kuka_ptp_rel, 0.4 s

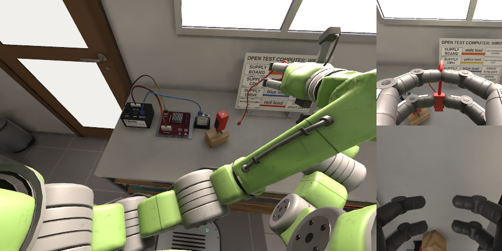R joints 37 26 56 24 128 154 -98, 519 -469 1012, 0 25 -97, -100 0 0, 32, tips 19 -24 131, 18 24 131, -18 24 130, -18 -24 130. L joints -67 23 73 47 81 124 -99, 474 -213 1341, 88 0 -47, 0 -100 0, 0, tips 19 8 132, 18 -5 132, -18 -13 130, -18 13 130. Torso joints 756. Base. Camera 106 3 1592, 58 6 -81, 9 -100 0

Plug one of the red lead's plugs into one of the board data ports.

R: GRIP(32.5)
